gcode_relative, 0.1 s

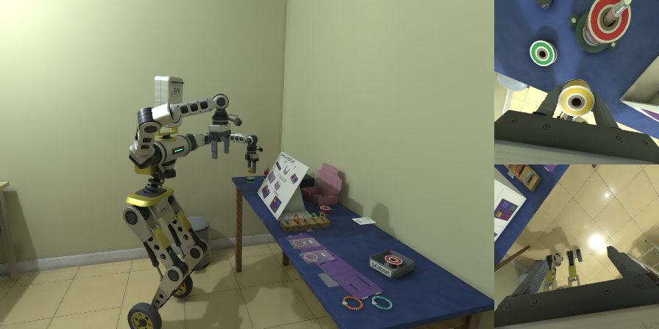R 475 -259 363, 0 0 -100, 0 -100 0, 110. L 387 455 109, 1 0 -100, 73 -69 0, 55. Base. Camera 943 -1330 589, -31 92 -23, 95 32 1

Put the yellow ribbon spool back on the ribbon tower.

T2 G91 G1 X-0.1 Y0.2 Z22.5 A-0.3 B0.1 C1.6 S50.8
